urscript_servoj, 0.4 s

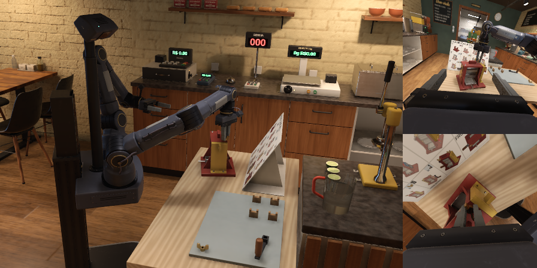R joints 3 58 57 58 119 -97 101, 581 -72 187, 0 0 -100, -86 -51 0, 16. L joints 47 -17 -2 150 84 73 38, 326 204 266, 82 -57 -7, -56 -82 11, 110. Torso joints 482. Base. Camera -22 -1740 886, 26 90 -36, 96 -27 3
servoj([0.0606, 1.0201, 0.9914, 1.0059, 2.0755, -1.6876, 1.7672]) # right
rq_move(219) # right
servoj([0.8193, -0.2991, -0.0433, 2.6220, 1.4633, 1.2759, 0.6711]) # left
rq_move(0) # left
set_torso([0.482])
set_base([0.000, 0.000, 0.0000])

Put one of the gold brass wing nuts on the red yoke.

servoj([0.0604, 1.0197, 0.9916, 1.0057, 2.0763, -1.6891, 1.7672]) # right
rq_move(163) # right
set_base([0.000, 0.000, -0.0003])
